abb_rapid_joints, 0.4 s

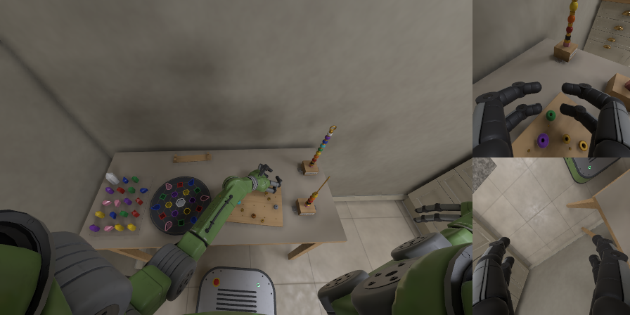R joints 63 5 79 25 127 139 4, 300 -634 219, 0 0 -100, 51 86 0, 126, tips 18 -74 147, 18 74 147, -18 74 147, -18 -74 147. L joints -28 -18 48 54 47 -40 56, 538 -139 73, 53 -66 -53, -78 -63 0, 27, tips 18 22 130, 18 -22 131, -18 -21 130, -18 22 131. Torso joints 775. Base. Camera 105 2 812, 58 4 -81, 6 -100 0
T_ROB_R: MoveAbsJ [63.3,4.8,78.7,25.0,126.9,138.8,4.5], vmax, fine, tool0;
T_ROB_R: g_MoveTo 126.1;
T_ROB_R: Set_thumb [18.4,-73.8,146.7];
T_ROB_R: Set_index [18.4,73.7,146.7];
T_ROB_R: Set_middle [-18.4,73.7,146.7];
T_ROB_R: Set_ring [-18.4,-73.7,146.7];
T_ROB_L: MoveAbsJ [-27.8,-17.8,47.9,54.2,46.6,-39.5,55.9], vmax, fine, tool0;
T_ROB_L: g_MoveTo 27.2;
T_ROB_L: Set_thumb [18.3,21.7,130.4];
T_ROB_L: Set_index [18.4,-21.5,130.8];
T_ROB_L: Set_middle [-18.4,-21.2,130.5];
T_ROB_L: Set_ring [-18.4,21.5,130.8];
Set_torso [774.8];
Set_base [0.0,0.0,0.0];

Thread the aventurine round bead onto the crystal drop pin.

T_ROB_L: MoveAbsJ [-27.9,-13.6,41.5,51.4,50.3,-34.8,48.8], vmax, fine, tool0;
T_ROB_L: g_MoveTo 27.4;
T_ROB_L: Set_thumb [18.3,21.8,130.4];
T_ROB_L: Set_index [18.4,-21.7,130.8];
T_ROB_L: Set_middle [-18.4,-21.4,130.6];
T_ROB_L: Set_ring [-18.4,21.6,130.8];
Set_base [-0.1,0.0,0.0];
